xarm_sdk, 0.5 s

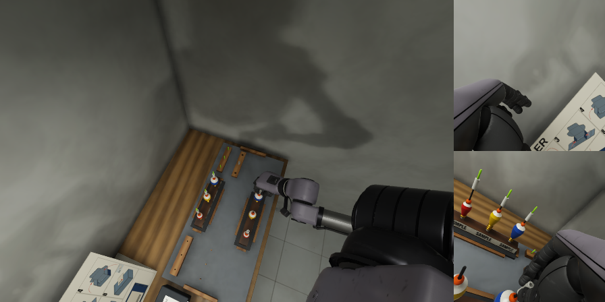R 247 -354 182, 9 0 -100, 100 0 9, 1, tips 15 38 124, 21 55 126, 5 53 125, -12 41 59, -27 39 54. L 450 340 395, 0 0 -100, -100 0 0, 96, tips 15 12 123, 26 -105 124, 5 -106 125, -16 -106 122, -40 -102 103. Base. Head -54 60. Camera 199 -54 987, 29 -40 -87, -81 -58 0
right.set_servo_cartesian([247.3, -353.7, 182.1, 175.0, 0.0, 89.7])
right.set_gripper_position(8)
right.move_thumb(14.9, 37.9, 124.4)
right.move_index(21.1, 54.7, 125.7)
right.move_middle(5.0, 53.0, 125.2)
right.move_ring(-11.6, 41.2, 59.1)
right.move_little(-27.4, 38.7, 53.8)
left.set_servo_cartesian([449.9, 339.7, 395.2, -180.0, 0.0, -90.0])
left.set_gripper_position(850)
left.move_thumb(15.0, 12.0, 123.1)
left.move_index(25.9, -105.4, 124.4)
left.move_middle(5.0, -106.2, 125.3)
left.move_ring(-16.1, -106.3, 121.7)
left.move_little(-39.7, -102.0, 103.2)
base.move(0.0, 0.0, 0.0)
head.move(-54.3, 60.3)

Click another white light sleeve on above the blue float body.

right.set_servo_cartesian([243.5, -353.1, 168.7, 175.0, 0.0, 89.7])
right.set_gripper_position(2)
right.move_thumb(18.5, 64.0, 112.9)
right.move_index(20.1, 40.7, 119.2)
right.move_middle(5.0, 41.0, 119.2)
right.move_ring(-11.4, 40.7, 59.8)
right.move_little(-27.1, 38.3, 54.4)
left.set_servo_cartesian([449.5, 340.0, 395.6, -180.0, 0.0, -90.0])
left.move_thumb(15.0, 11.9, 123.1)
base.move(0.0, 0.2, 0.0)
